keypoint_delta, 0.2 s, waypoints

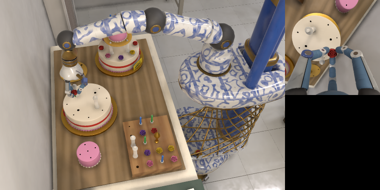R -289 1002 793, -5 98 -18, -97 -9 -23, 21, tips 0 -18 146, 16 9 146, -17 10 146. Base. Camera 1217, 0 79 61, 100 0 0

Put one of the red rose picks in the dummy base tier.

R478511506473500494501502515t500512494i484491490m516491492 B500500500
